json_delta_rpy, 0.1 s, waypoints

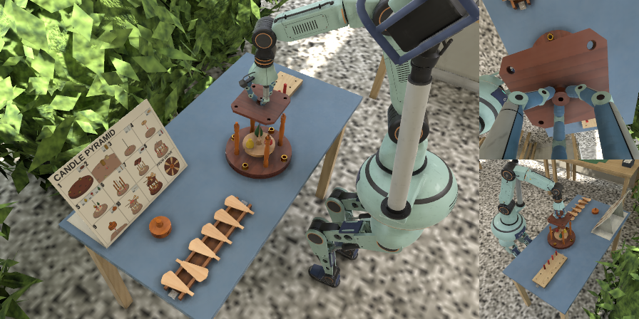R 415 139 281, 0 -1 -100, 72 -70 1, 21, tips 0 -16 146, 17 11 146, -16 9 147. Base. Camera -79 1065 1186, 34 -55 -76, -84 -54 1

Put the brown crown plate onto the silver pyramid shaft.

{"arm": {"position": {"x": 0.2, "y": 0.1, "z": -12.0}, "rotation": {"roll": 0.4, "pitch": 0.2, "yaw": -0.5}, "grip": 0.05, "thumb": {"thumb_x": 0.0, "thumb_y": 19.0, "thumb_z": -10.7}, "index": {"index_x": -26.6, "index_y": -13.1, "index_z": -17.0}, "middle": {"middle_x": 26.6, "middle_y": -15.8, "middle_z": -17.5}}, "base": {"forward": 0.3, "left": 0.0, "turn_left": 0.0}}
